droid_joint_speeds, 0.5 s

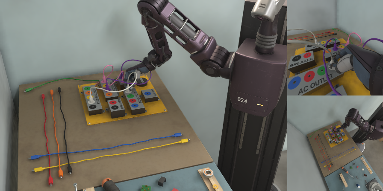R joints 159 41 84 143 -56 -72 -108, 155 -489 45, 64 3 -77, 1 -100 -2, 0, tips 16 31 104, 14 48 105, 6 38 53, -9 36 47, -18 35 42. Torso joints 503. Base. Camera 1227 183 829, -73 -41 -55, -48 88 -1

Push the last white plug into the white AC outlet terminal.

[0.05, 0.06, -0.12, -0.26, -0.50, -0.04, 0.03, 0.99, 0.000, 0.000, 0.000, 0.000, 0.000, 0.000, 0.000, 0.000, 0.000, 0.000, 0.000, 0.000, 0.000, 0.000, 0.000, -0.001, 0.000, 0.000, 0.000]
